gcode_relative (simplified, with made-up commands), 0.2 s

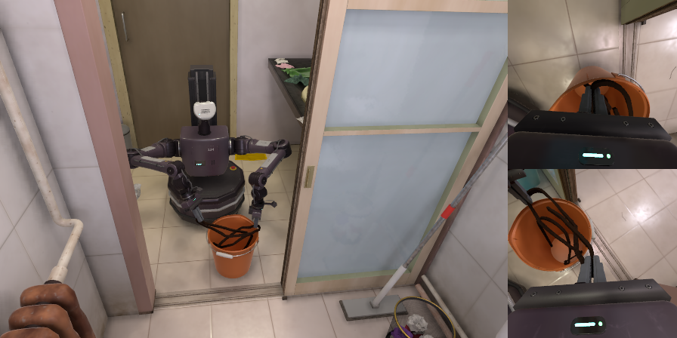R 584 -34 412, 38 40 -84, 86 -50 15, 4. L 533 261 295, 10 -5 -99, 97 -23 11, 4. Camera 1818 22 1556, -82 13 -56, 13 99 4

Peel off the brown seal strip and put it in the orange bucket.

T1 G91 G1 X0.2 Y3.0 Z-7.2 A-2.1 B0.2 C2.0 S0.4
T2 G91 G1 X-3.4 Y1.4 Z1.2 A0.7 B2.2 C4.4 S0.0
